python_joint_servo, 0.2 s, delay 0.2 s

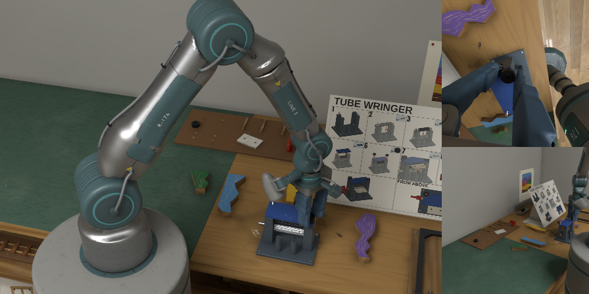R joints 40 33 120 1 27 -112, 386 -295 124, 0 1 -100, -94 33 0, 33. Torso joints 265. Base. Camera -662 -732 1238, 66 43 -62, 52 -85 -3
arm.servo_j([0.696, 0.576, 2.095, 0.020, 0.468, -1.948])
arm.gripper.move(0.033)
torso.move(0.265)
base.move(0.000, 0.000, 0.000)

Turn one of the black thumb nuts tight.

arm.servo_j([0.708, 0.584, 2.077, 0.010, 0.482, -2.558])
